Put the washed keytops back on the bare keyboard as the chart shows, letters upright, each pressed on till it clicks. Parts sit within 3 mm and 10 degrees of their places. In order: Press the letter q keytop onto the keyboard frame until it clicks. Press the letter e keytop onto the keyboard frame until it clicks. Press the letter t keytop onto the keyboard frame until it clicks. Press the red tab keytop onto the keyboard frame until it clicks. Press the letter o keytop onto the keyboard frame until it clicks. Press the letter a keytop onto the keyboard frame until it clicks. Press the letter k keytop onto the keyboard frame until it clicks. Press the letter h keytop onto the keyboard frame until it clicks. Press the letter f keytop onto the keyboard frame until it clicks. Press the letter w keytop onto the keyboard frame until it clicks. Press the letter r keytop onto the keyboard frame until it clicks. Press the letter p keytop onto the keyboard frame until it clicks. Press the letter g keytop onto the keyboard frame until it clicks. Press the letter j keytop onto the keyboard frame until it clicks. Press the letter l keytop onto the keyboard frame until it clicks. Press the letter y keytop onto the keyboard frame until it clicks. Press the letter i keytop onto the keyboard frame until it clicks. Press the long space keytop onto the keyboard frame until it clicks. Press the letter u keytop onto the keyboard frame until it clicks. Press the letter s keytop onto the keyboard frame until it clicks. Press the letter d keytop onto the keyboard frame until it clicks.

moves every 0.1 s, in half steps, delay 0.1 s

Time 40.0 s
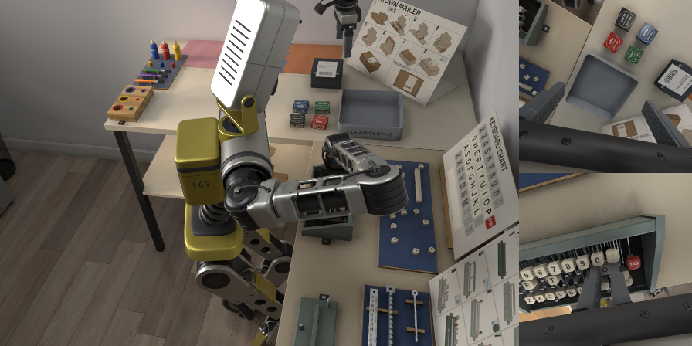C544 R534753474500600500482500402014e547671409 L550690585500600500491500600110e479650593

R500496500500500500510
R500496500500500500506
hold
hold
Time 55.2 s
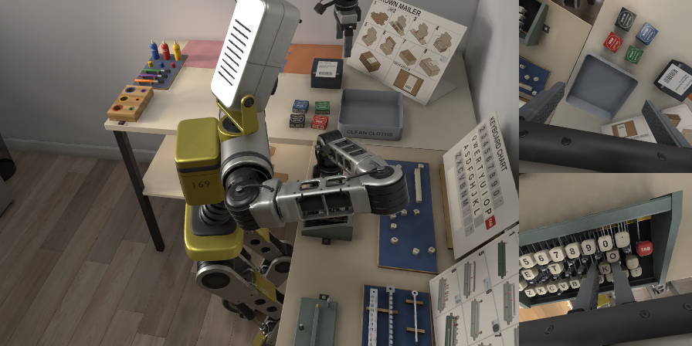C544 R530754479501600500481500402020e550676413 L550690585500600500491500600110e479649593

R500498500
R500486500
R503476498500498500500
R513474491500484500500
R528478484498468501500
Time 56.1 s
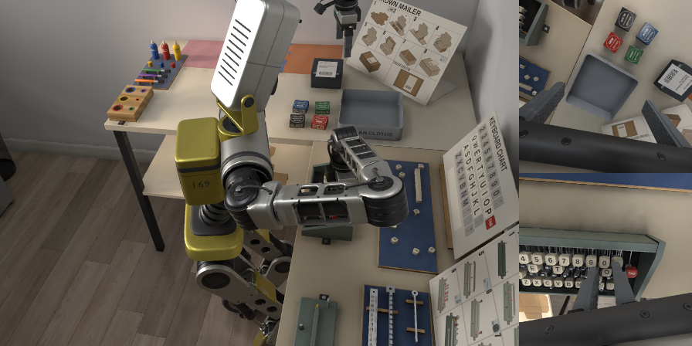C544 R540748473500600500517500402020e548676403 L550690585500600500491500600110e479649593

R587502450500404500500
R587506450500404500500
R587514450500404500500
R588522449499402498500
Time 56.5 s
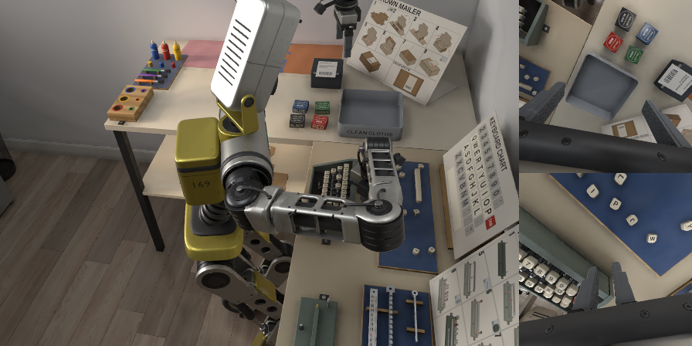C544 R558748463500600500575501434020e545680393 L550690585500600500491500600110e479649593

R587532447499402498500
R586538448500402500500
R587538450500404500500e502522499
R585536451501406497500
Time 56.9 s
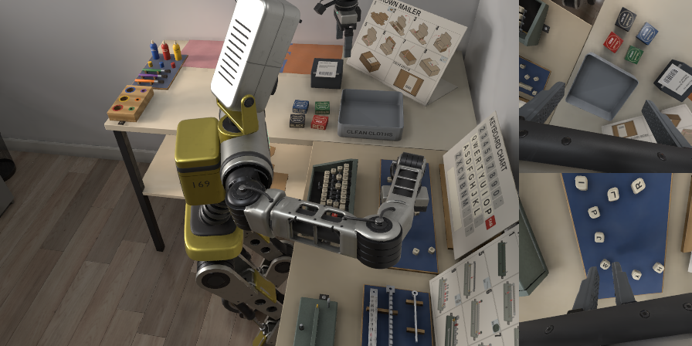C544 R577754451499600500600501499020e544687389 L550690585500600500491500600110e479649593

R577526456501414497500
R564516462500428500500
R546508475500448500500
R529502486499468498500
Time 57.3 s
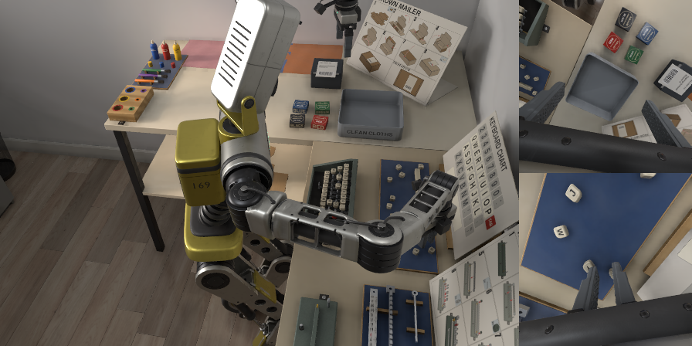C544 R593760442499600500582500557020e545691390 L550690585500600500491500600110e479650593

R513500494499484498500
hold
hold
R498514501
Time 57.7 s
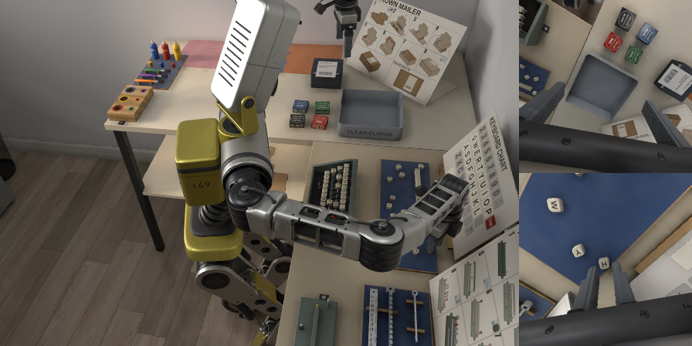C544 R597760440500600500573500569020e545692391 L550690585500600500491500600110e479650593

R498526501
R497522499
R500508500500500500480
hold
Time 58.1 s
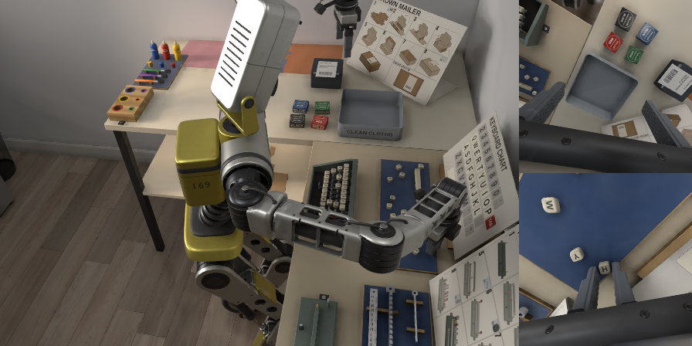C544 R597764440500600500573500569020e546694391 L550690585500600500491500600110e479650593

hold
hold
R500498500
R500486500
R498472501502502499500
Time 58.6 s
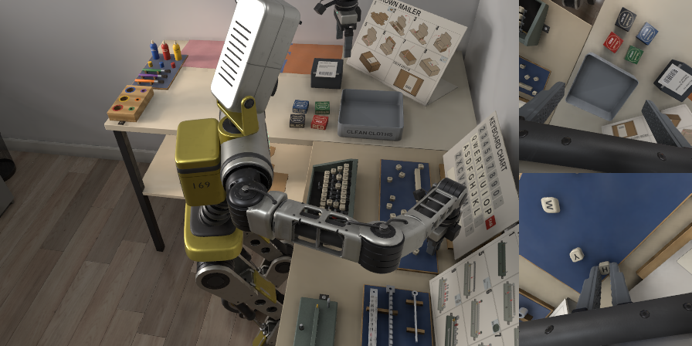C544 R597764440500600500573500569014e546694391 L550690585500600500491500600110e479650593

R487474509502514499500
R473482520500532500500
R454484535498552501500
R438480548500570500500e498474501
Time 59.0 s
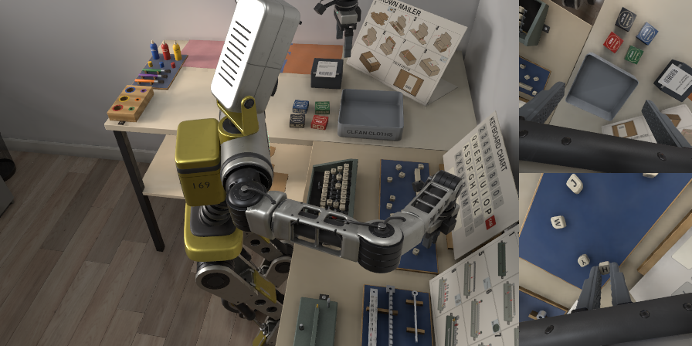C544 R593759443500600500583500556014e545691390 L550690585500600500491500600110e479650593

R425472557500584500500
R418462561501592502500
R415458564501596502500
R415458564501598502500
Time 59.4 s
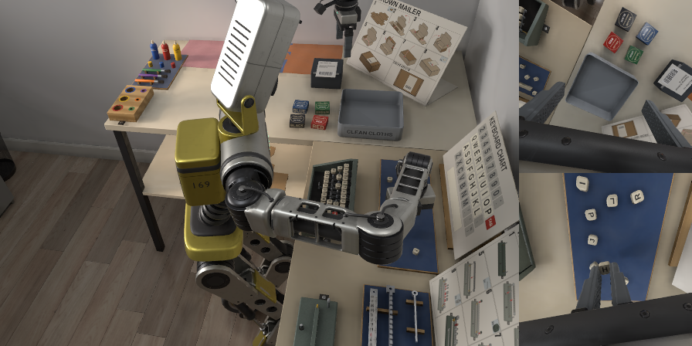C544 R577752455500600500600500498014e545686391 L550690585500600500491500600110e479650593

R415466564500598500500
R415476564500596500500
R417488563501596502500e511468546
R417496563501596502500
